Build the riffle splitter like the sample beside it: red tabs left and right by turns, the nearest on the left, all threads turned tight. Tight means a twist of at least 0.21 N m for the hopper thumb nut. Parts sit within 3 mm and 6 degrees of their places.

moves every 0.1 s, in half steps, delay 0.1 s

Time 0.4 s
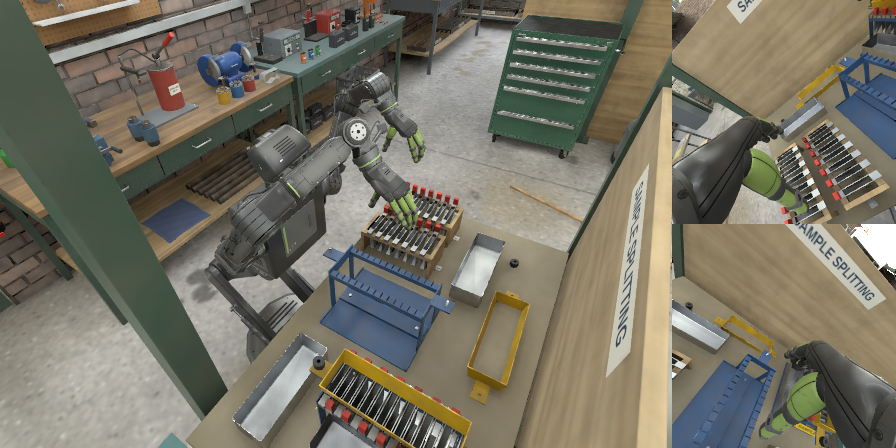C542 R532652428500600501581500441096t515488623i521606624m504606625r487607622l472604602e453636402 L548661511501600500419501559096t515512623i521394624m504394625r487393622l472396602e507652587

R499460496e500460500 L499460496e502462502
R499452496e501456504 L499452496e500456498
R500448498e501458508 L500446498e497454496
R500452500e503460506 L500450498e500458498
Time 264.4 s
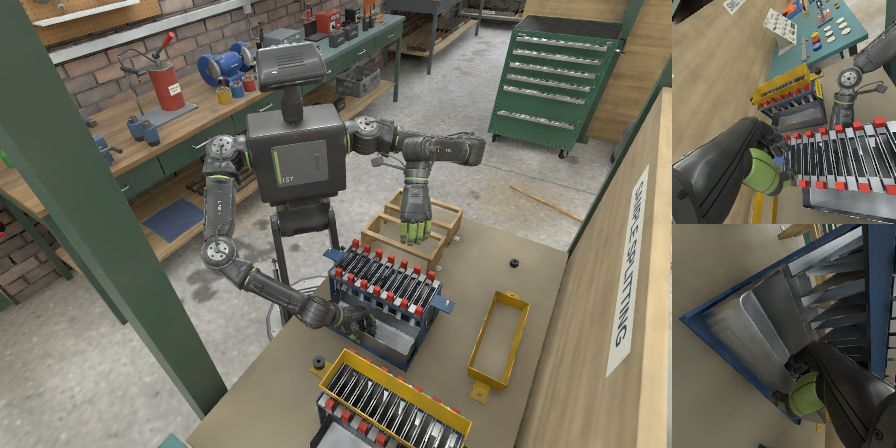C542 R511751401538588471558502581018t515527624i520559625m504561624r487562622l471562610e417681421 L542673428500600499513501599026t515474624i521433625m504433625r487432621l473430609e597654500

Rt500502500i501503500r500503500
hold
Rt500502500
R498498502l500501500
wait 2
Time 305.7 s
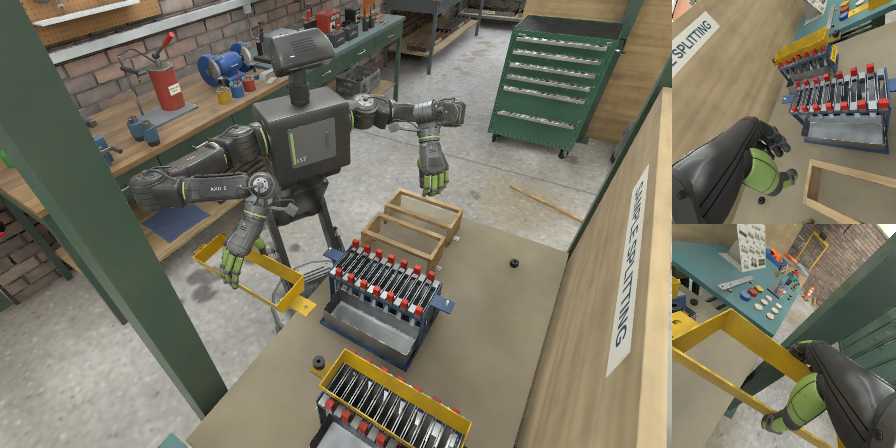C542 R439682408497599490446489416095t516497624i521610621m505604626r487608621l472599605e379640442 L563673478500600499488501599026t515474624i521433625m504433625r487432621l473430609e598654562

R534498510498462500500
R543498512498452498500
R549498513500446498500
R551500513500444500500i500471506r501485504
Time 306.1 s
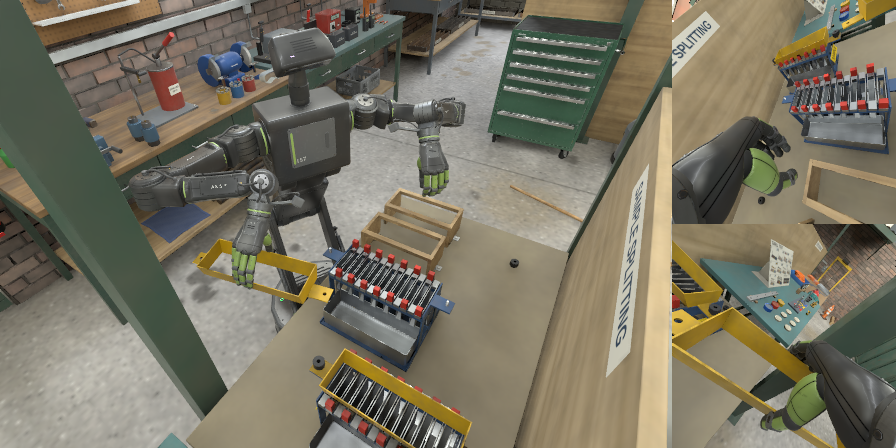C542 R447683410500599488471489405096t517496624i521611620m504605626r487609621l472599605e378640443 L563673478500600499488501599026t515474624i521433625m504433625r487432621l473430609e598654562

R551500513498444500500
R551498513498444498500e491500506
R551498511500444498500e489500506
R551500511500444498500e495498505
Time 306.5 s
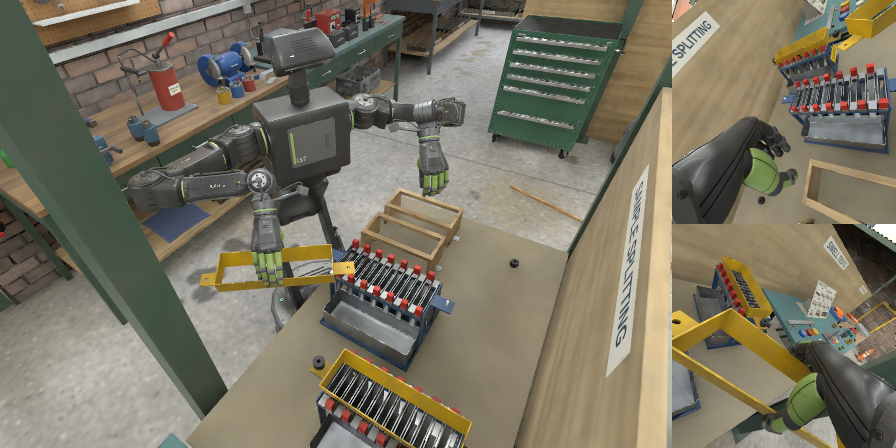C542 R459683412505599489514488402094t516497623i521610621m505604626r488608622l472599605e376641444 L563673478500600499488501599026t515474624i521433625m504433625r487432621l473430609e598654562

R551500513500444498500
R553496512500444498500
R553498510500444498500
R553500510500444498500
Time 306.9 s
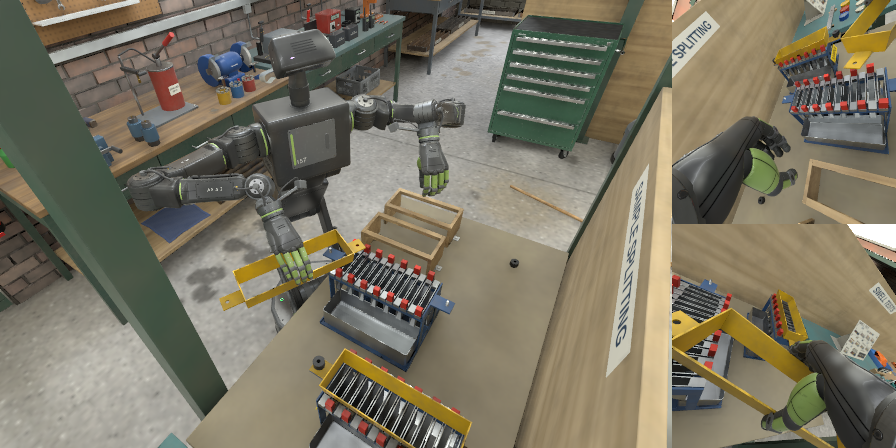C542 R471684414510599492554488416096t516496624i521611621m505604626r488609622l472599605e376641444 L563673478500600499488501599026t515474624i521433625m504433625r487432621l473430609e598655562

R553498510500444498500
R551498511500444498500
R551500513500444498500
R553500512500444498500e542502476
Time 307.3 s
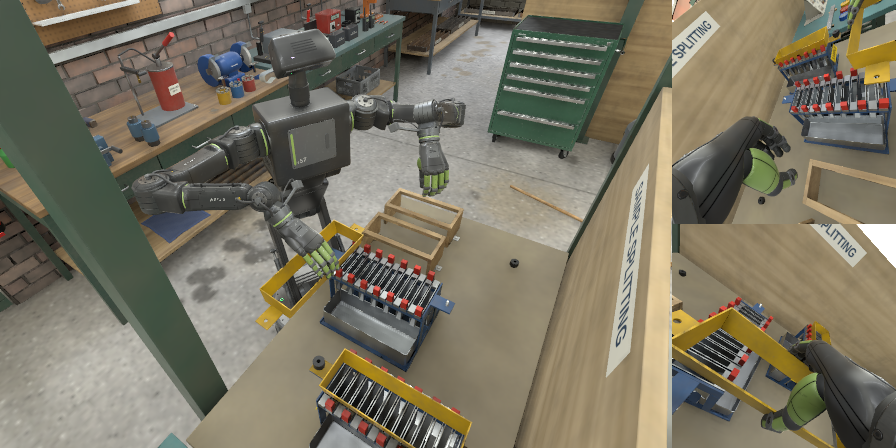C542 R483685416513599497584488447095t516498624i521611621m505604626r488609622l472599605e380642441 L563673478500600499488501599026t515474624i521433625m504433625r487432621l473430609e598655562

R553498510500444498500e548502475
R553498510500444498500e556510473
R551500511500442498500e564518474 Le500498498
R551498511500442498500e572520474
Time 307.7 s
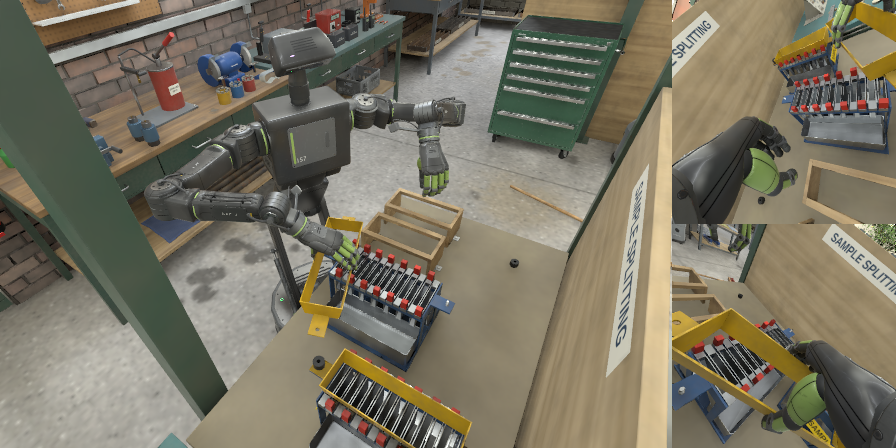C542 R495686419513599504598487486096t516497624i521611621m505604626r488608622l472599605e391643435 L563673478500600500488500599026t515474624i521433625m504433625r487432621l473430609e598654562

R551500513500444498500e579526477
R553498512500444498500e592518479
R553500512500444498500e597518486
R553498512500444498500e606514492 Le499504494
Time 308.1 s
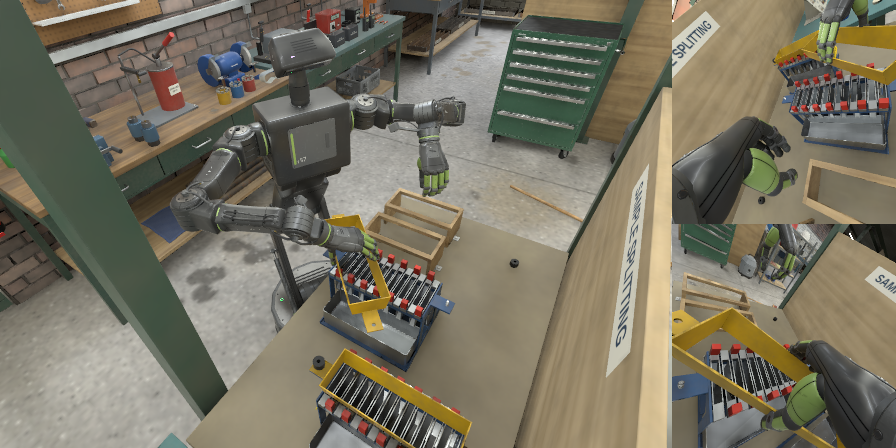C542 R507686421511599510595486529096t517497624i521612620m505605626r488609621l472599605e408648430 L563673478500600499488501599026t515474624i521433625m504433625r487432621l473430609e598654562

R553498510500444498500e616504498
R551504509500446498500e622506508
R547496510500450498500e619498518
R539500511500456498500e613494525
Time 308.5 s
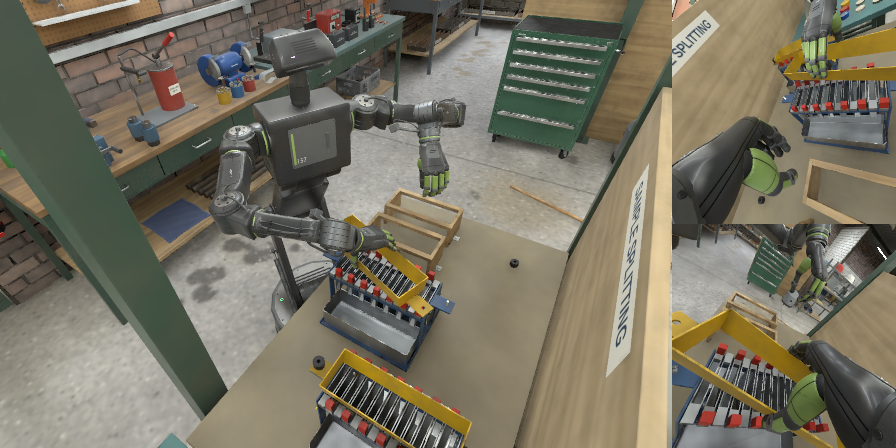C542 R519687423507599515574485566095t516497624i521610621m505604626r488608622l472599605e433650430 L563673478500600499488501599026t515474624i521433625m504433625r487432621l473430609e598654562

R526508507498470498500e586496522
R513516504498484500500e554498516
R500516500500494500500
R496506501
